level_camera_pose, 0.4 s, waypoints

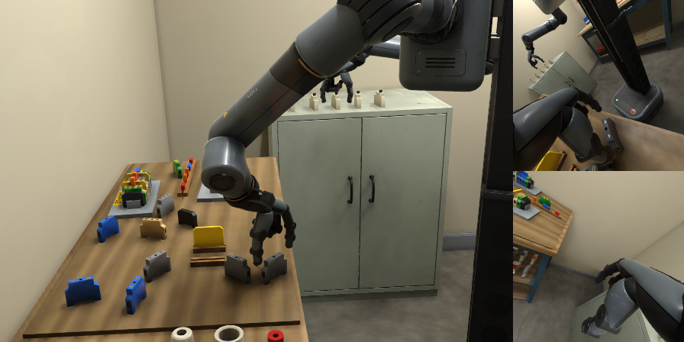R 258 375 1806, 0 100 1, -93 0 38, 47, tips 16 3 123, 27 89 125, 6 44 75, -13 40 67. L 8 475 915, -1 100 0, -61 0 -79, 47, tips 17 -3 124, 27 -90 125, 6 -44 75, -13 -41 66. Base. Camera 546, -1 33 94, 100 5 0
R564594701500600501407500538047t500500500i500500500m500500500r500500500 L502619479499600500439500421047t500500500i500500500m500500500r500500500 B500500500

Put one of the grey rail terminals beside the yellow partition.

L502622479499600500439500421037t500493500i500509500
